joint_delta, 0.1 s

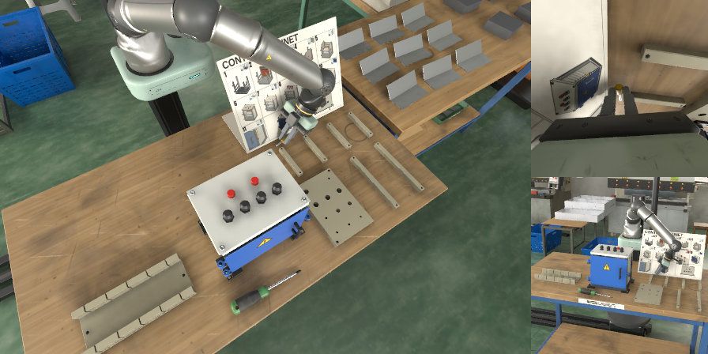R joints -12 65 43 82 -58 79 -31, 513 271 26, -2 -45 -89, 97 19 -12, 13. Torso joints 592. Base. Camera 935 -76 750, -40 26 -88, 52 86 2

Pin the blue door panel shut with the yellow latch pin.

R503484504491511516483487
